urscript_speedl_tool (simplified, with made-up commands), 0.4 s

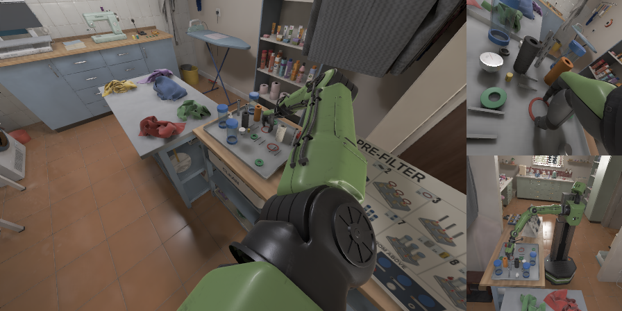R 187 547 696, 0 100 0, -39 0 92, 25, tips 15 19 124, 15 75 125, 6 44 70, -10 40 62. Base. Head -49 48. Camera 567, 0 75 66, 100 0 0

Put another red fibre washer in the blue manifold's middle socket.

speedl(in_tool([0.001, 0.001, -0.027, 0.00, 0.00, -0.22]), a=5)
rq_move(227)
set_thumb([0.000, 0.000, 0.000])
set_index([0.000, 0.000, 0.000])
set_middle([0.000, 0.000, -0.008])
set_ring([0.000, 0.003, -0.008])
set_base([0.000, 0.000, 0.000])
set_head([0.00, 0.00])
